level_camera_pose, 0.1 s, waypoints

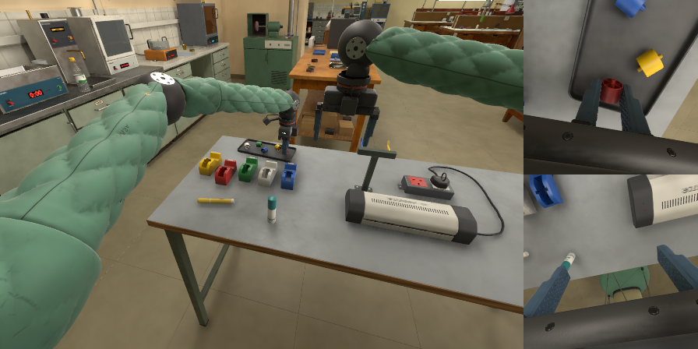R 200 279 536, 0 100 0, 96 0 -27, 110. L 101 516 881, 0 100 0, 27 0 96, 24. Camera 547, 0 59 81, 100 0 0
R550570384500600500596500473110 L525629470500600500527500596024

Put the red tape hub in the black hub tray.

L525631470500600500527500596020
